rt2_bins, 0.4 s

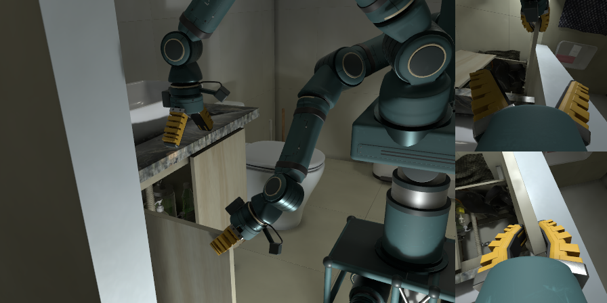R 399 446 693, 68 28 -68, -19 96 20, 19. L 471 436 938, 0 0 -100, 0 100 0, 87. Camera -31 1090 1208, 49 -80 -35, -86 -51 -5

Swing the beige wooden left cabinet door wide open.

0 128 139 128 130 129 121 254 128 128 128 128 128 128 1
